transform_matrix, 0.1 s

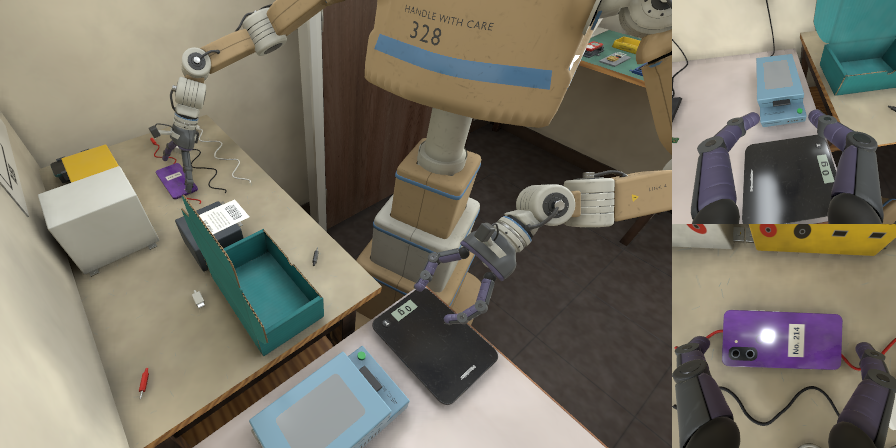R 389 -628 22, 42 -15 -89, -34 -94 0, 126, tips 0 -91 135, 0 90 136. L 466 161 138, 76 -38 -53, -45 -89 0, 57, tips 0 37 146, 0 -37 147. Base. Camera 850 205 674, -59 -38 -71, -54 84 0
right matrix: 0.839 -0.345 0.421 0.389 -0.310 -0.939 -0.151 -0.628 0.448 -0.004 -0.894 0.022; gripper: 0.126; thumb: 0.000 -0.091 0.135; index: 0.000 0.090 0.136
left matrix: 0.473 -0.451 0.757 0.466 -0.241 -0.893 -0.381 0.161 0.847 -0.002 -0.531 0.138; gripper: 0.057; thumb: 0.000 0.037 0.146; index: 0.000 -0.037 0.147
base: 0.000 0.000 0.000

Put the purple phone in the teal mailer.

right matrix: 0.848 -0.343 0.403 0.392 -0.310 -0.939 -0.145 -0.627 0.429 -0.002 -0.903 0.009
left matrix: 0.474 -0.451 0.756 0.466 -0.241 -0.892 -0.381 0.161 0.847 -0.002 -0.532 0.137; gripper: 0.058; thumb: 0.000 0.038 0.146
